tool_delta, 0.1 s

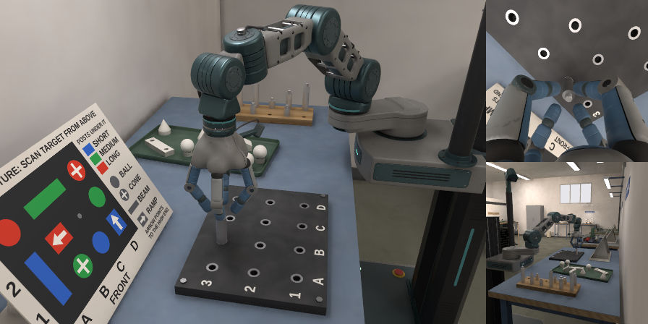R -43 465 689, 0 100 -1, -8 -1 -100, 33, tips 0 -26 157, 26 0 157, 0 26 157, -26 0 157. Base. Camera 571, 0 47 88, 100 0 0

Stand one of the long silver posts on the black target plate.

R510467471500500501501t500499500i500500501m500500500r500500501 B500500500
